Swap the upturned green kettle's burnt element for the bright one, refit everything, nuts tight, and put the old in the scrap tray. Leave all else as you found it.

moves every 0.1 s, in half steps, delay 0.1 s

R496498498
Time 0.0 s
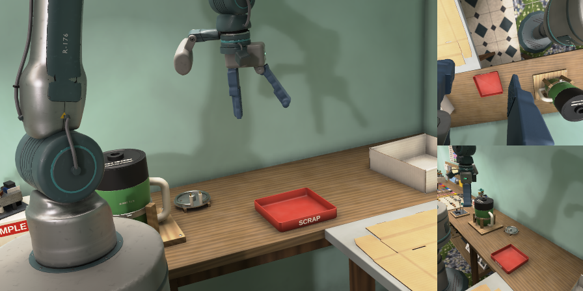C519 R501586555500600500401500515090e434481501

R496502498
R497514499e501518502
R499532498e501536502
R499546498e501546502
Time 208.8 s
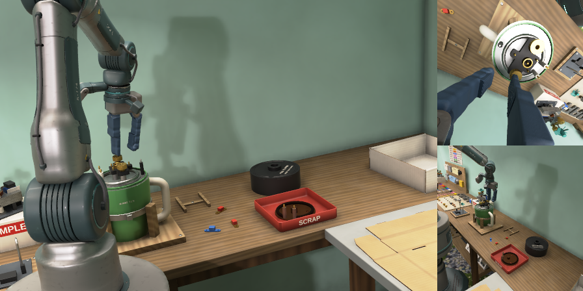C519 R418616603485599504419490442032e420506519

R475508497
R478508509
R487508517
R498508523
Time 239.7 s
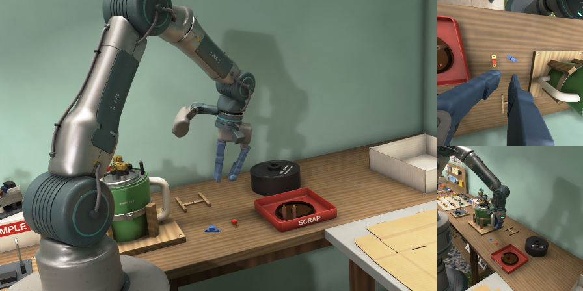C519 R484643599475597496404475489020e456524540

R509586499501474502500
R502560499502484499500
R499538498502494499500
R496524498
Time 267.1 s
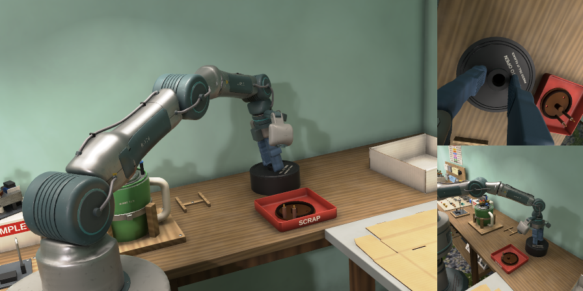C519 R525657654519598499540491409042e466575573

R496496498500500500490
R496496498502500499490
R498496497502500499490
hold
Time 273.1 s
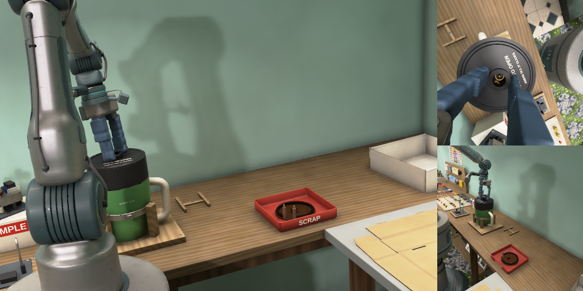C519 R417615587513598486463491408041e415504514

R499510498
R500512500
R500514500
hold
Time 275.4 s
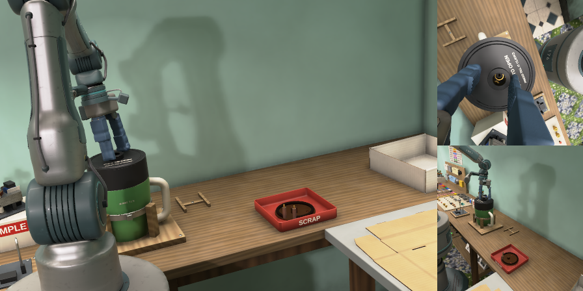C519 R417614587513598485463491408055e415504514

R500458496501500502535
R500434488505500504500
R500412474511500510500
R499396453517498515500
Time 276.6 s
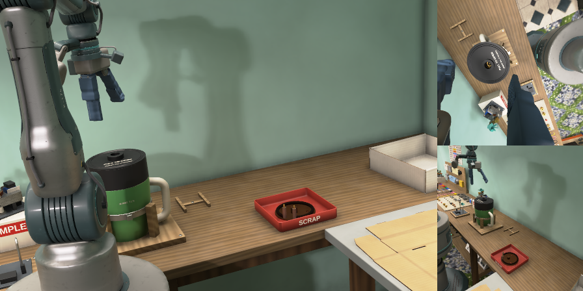C519 R416584573500600500464500407090e417501481

R500498496
R500498496
R500498496
hold
hold
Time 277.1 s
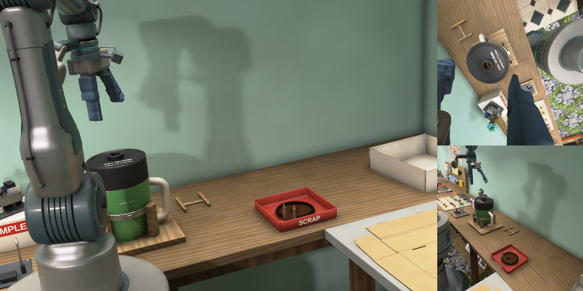C519 R416584573500600500464500407090e417501480

hold
hold
hold
hold
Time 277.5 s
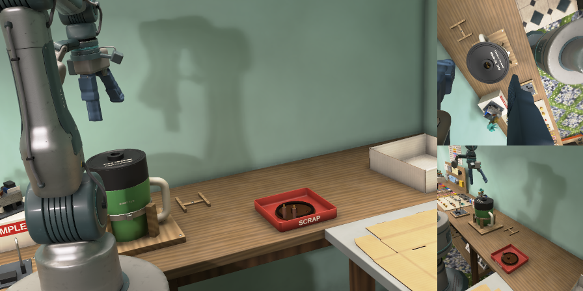C519 R416584573500600500464500407090e417501480

hold
hold
hold
hold
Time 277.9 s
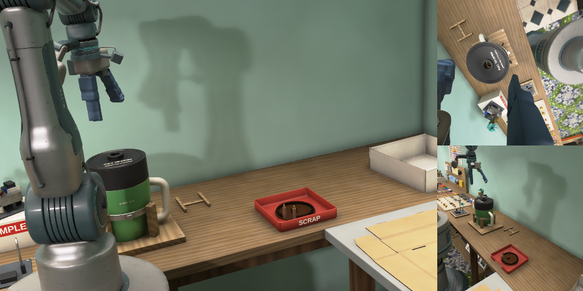C519 R416584573500600500464500407090e417501480

done
